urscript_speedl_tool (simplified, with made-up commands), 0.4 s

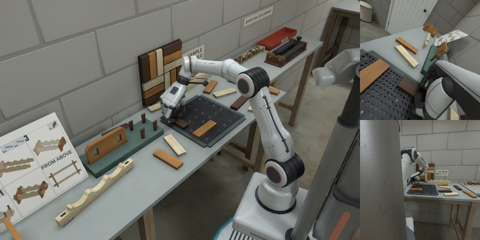R -32 914 1187, 0 100 -1, -68 -1 -73, 8, tips 24 45 153, 25 86 154, 9 62 104, -14 57 92, -30 55 83. Base. Camera 1787, 0 61 79, 100 1 0

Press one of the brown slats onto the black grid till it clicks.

speedl(in_tool([0.003, 0.000, 0.033, 0.01, -0.01, 0.00]), a=5)
rq_move(234)
set_thumb([0.000, -0.002, 0.008])
set_index([0.000, 0.012, 0.008])
set_middle([-0.001, -0.001, 0.004])
set_ring([-0.001, 0.000, 0.003])
set_little([0.000, 0.000, 0.000])
set_base([0.000, 0.000, 0.000])
